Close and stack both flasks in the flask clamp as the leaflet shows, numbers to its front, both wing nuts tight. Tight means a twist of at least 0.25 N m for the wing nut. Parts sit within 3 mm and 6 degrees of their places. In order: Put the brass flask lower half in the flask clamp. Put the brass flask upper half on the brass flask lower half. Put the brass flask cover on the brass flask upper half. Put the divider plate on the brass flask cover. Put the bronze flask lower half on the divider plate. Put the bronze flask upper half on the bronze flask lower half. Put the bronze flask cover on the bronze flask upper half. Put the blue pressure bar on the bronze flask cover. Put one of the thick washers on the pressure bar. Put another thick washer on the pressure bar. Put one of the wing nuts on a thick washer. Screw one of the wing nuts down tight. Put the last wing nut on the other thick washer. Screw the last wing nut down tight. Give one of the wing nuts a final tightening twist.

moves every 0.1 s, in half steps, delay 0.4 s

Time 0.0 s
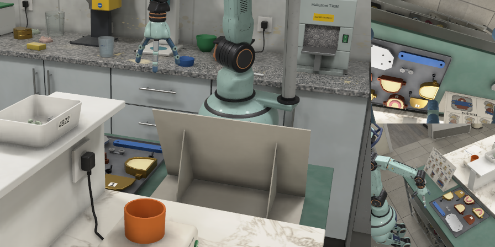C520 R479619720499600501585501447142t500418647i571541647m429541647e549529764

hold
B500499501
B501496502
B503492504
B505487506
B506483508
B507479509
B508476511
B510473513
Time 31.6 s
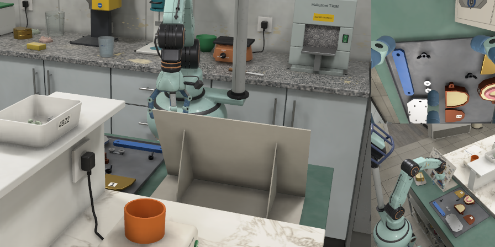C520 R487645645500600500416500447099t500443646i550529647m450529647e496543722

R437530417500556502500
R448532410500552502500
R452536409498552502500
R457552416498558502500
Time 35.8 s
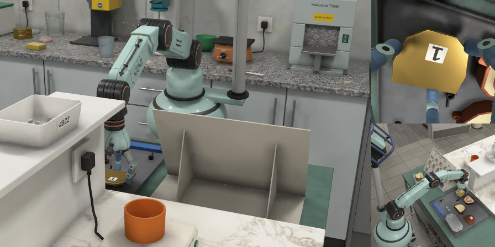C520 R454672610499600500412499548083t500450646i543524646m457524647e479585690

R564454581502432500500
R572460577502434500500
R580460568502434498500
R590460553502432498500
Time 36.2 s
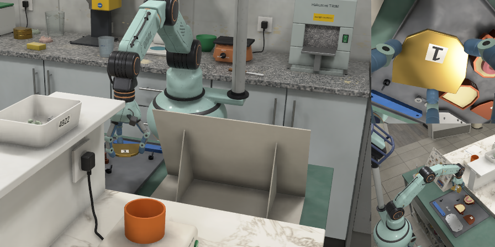C520 R463655622499600500400499502083t500450646i543524646m457524647e485564701

R597458538502430498500
R604456523502432498500
R606456511502434498500
R605462501502436500500
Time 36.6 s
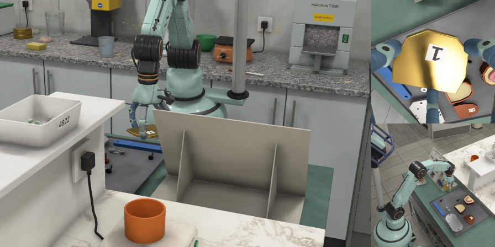C520 R480647637499600500412499453083t500450646i543524646m457524647e494549715

R608464498500436500500
R610470498500436498500
R610474498502438498500
R610480498502438498500
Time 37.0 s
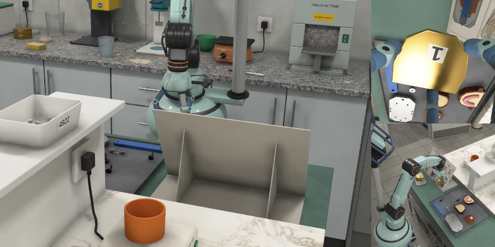C520 R503639639498600500445499417083t500450646i543524646m457524647e502544720

R610486498500438498500
R610490498500438498500
R612492498500438498500
R610494498500438498500
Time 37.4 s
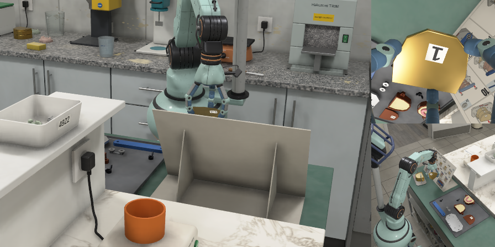C520 R527634638499600501490500401083t500450646i543524646m457524647e510545719

R608498498500438498500
R608510498500440498500
R598526498500446498500
R563554500500466500500
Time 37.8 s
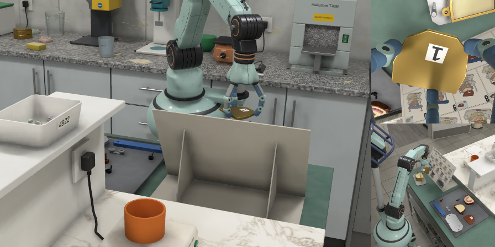C520 R551632637499600501537501407083t500451646i543524646m457524647e520549715

R526580500498486500500
R504588501498496498500
R498586500
R498576500
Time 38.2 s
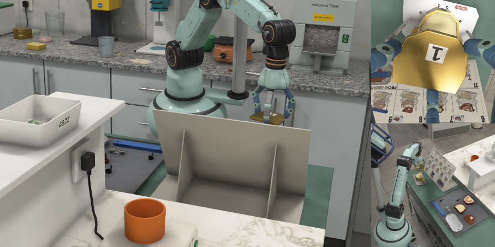C520 R571639636498600501569502427083t500451646i543524646m457524647e531557710

R500560500
R498534502
hold
hold
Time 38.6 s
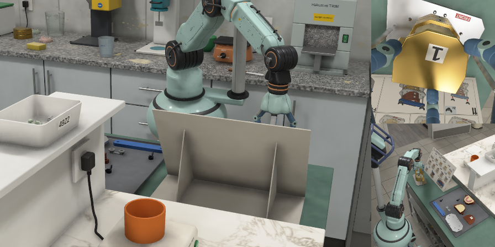C520 R572658636499600501570501429083t500450646i543524646m457524647e533563706

hold
R502502500
R502508498500502502500
R500510500
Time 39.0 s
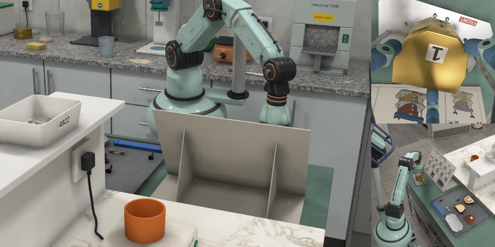C520 R572663636499600500570501429083t500450646i543524646m457524647e533564704

R500510500
R500506500
hold
hold
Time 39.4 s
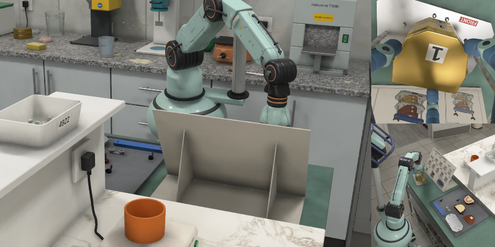C520 R572665636499600500570501428083t500450646i543524646m457524647e534565704

R500500502t500510499i485493498m515492498
Rt500499500i500500501m500500501
Rt500498500i502501500m498501500
R500500500t500496500i503502500m497502500
Rt500493500i506504500m495503500
Rm495503500
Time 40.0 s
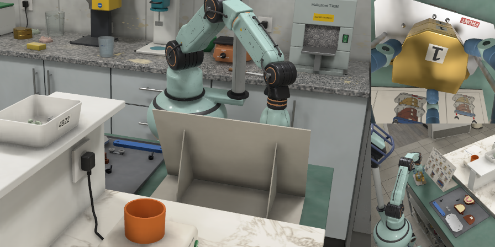C520 R572666636499600500570501428087t500449646i544525647m455525647e534565704

Rt500497500m497502500
hold
hold
Rm500501500
hold
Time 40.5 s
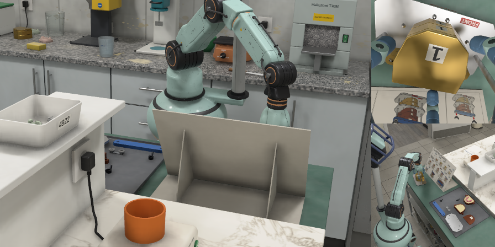C520 R572666636499600500570501428099t500442647i550529647m450529647e534566704

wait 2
R500474500
R500444500
R500416500500500498500
R500400500
R493394503
R483400505500502500500t500498500i501501500m499501500
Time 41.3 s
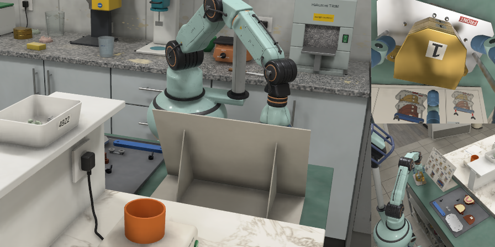C520 R572660636499600500570501428099t500443647i550529647m450529647e533563705

R449432514500510500500
R415470524500518500500t500497500i502502500m497501500
R398492530500520500500
R396498529500520500500t500497500i503502500m497502500
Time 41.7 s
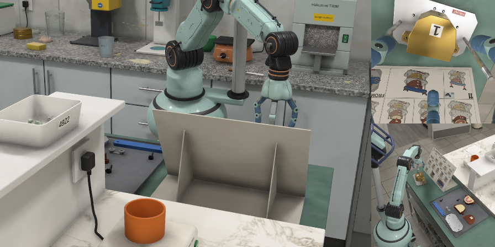C520 R570639637500600500569500428100t500442647i550529647m450529647e530556711

R398502530502520500500
R398504530502520500500t500497500i503501500m497502500
R396504529502520502500
R394506531500522502500t500497500i503501499m497501499
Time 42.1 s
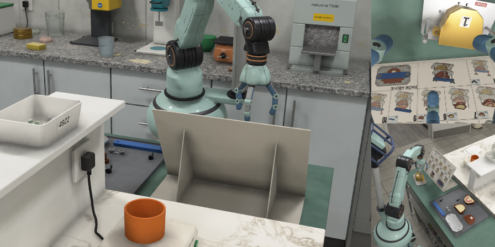C520 R550635643500600499558499419106t500439647i552531647m447530647e518546720

R398510530500522502500
R398512530502520502500t500497500i503502500m497502500
R398514530502520500500
R398516530500520500500t500497500i503502500m497502500
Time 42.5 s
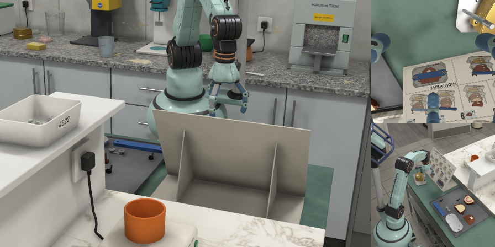C520 R527636650500600499545499410112t500436647i555532647m444532647e508539728

R398520530500520502500
R398520530502522502500t500497500i503502500m498501500
R398522530502522502500i502501500
R398522528500520502500t500497500i503502500m497502500
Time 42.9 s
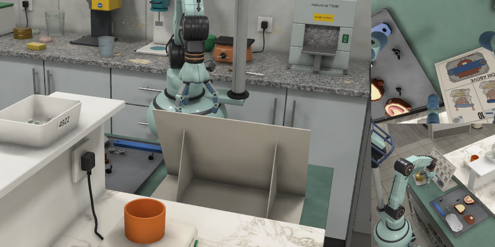C520 R505639657501600500530499405119t500433647i559534647m441534647e501536734

R396522529500520502500m498501500
R398520530502520502500t500497500i503502500m497502500
R400520528502520502500m498501500
R398522528500520502500t500497500i502501500m497501500
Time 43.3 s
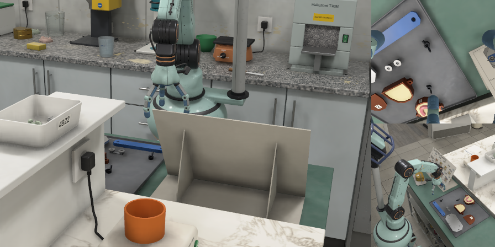C520 R482644664501600500515500401126t500429647i562535647m439535647e496536737

R398524530500520502500
R398522530500520502500t500497500i502501500m498501500
R396522529502522502500
R398524528502522502500t500497500i503502500m498502500
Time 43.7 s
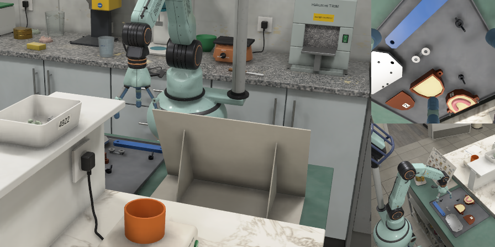C520 R460648671501600500500500400133t500426647i565537647m435537647e490537736

R400528528500522502500i502501500
R400534528500522502500t500497500i503502500m497502500
R404544529502522502500i502501500
R415554524502524502500t500498500i502501500m498501500
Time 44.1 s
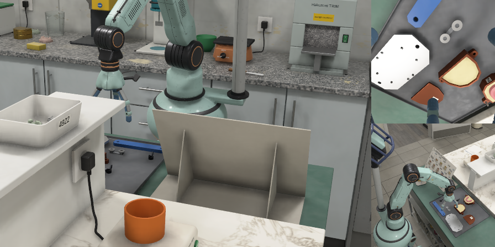C520 R438653678501600500484500401140t500422647i567539647m433539646e481540733

R445556515500520502500
R470552507500514502500t500499500
R489530502500508502500
hold
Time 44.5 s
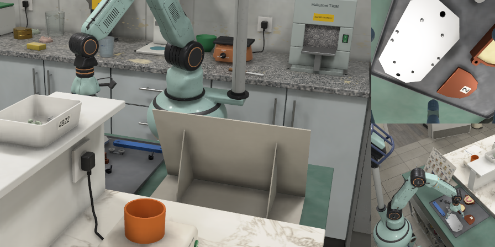C520 R418662684501600500467501406142t500419647i571541646m429541646e469547730

R500500500500500502500
hold
R502502500
R502516500
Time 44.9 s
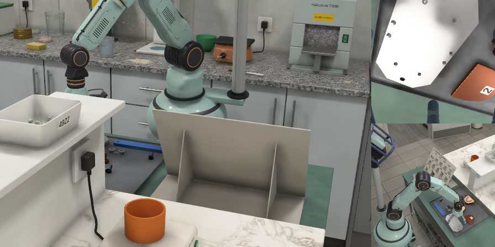C520 R414670686500600500460500408142t500418646i571541646m429541646e464550727

R500530500
R500538500
R500538500
R501526496
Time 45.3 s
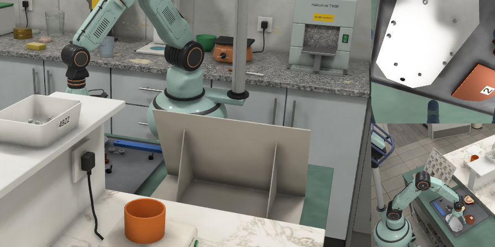C520 R414671686500600500461500408142t500418646i571541646m429541646e464551727

R499514494
R497508493
R497506493
hold
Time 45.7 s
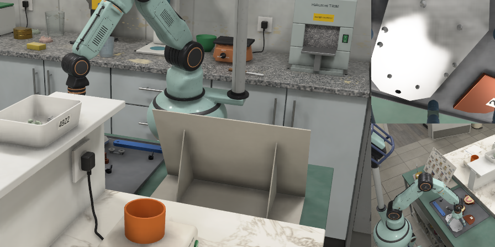C520 R414678685500600500461500408142t500418646i571541646m429541646e461554724

Rt500502501
R500502498i494497500m506497500
Ri489494500m511494500
Ri490494500m510494500
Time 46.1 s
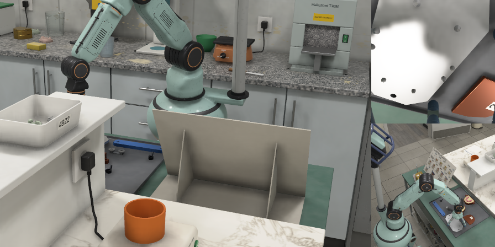C520 R413679684500600500461500408142t500416646i571541646m429541646e461555723

Rt500506502i499499502m501499502
Rt500511504i496497504m504497504
Rt500517505i488493505m512493505
Rt500516504i485491503m514491503
Rt500517504i488491502m512491502
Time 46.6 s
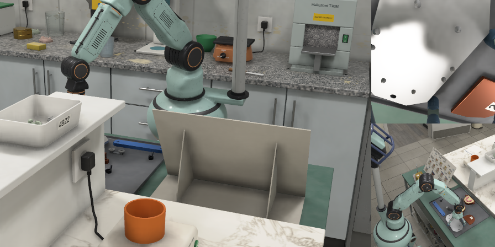C520 R413680684500600500461500408133t500416646i561535647m440535647e460555723

Ri493490501m508490501
Ri496490501m506490501
Ri496489501m505489501
R500498500
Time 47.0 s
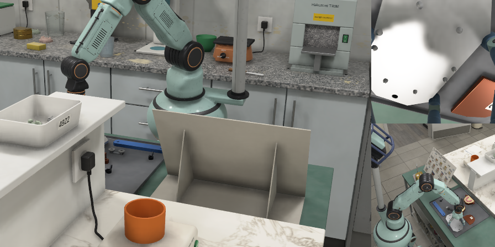C520 R413679684500600500461500408125t500420647i555536650m444536650e461555723

R500478500t500517504i496489501m504489501
R502452498
R511424496t500516503i491492501m509491501
R526408492
R551416484500502500500
R577434476i494489501m507491501
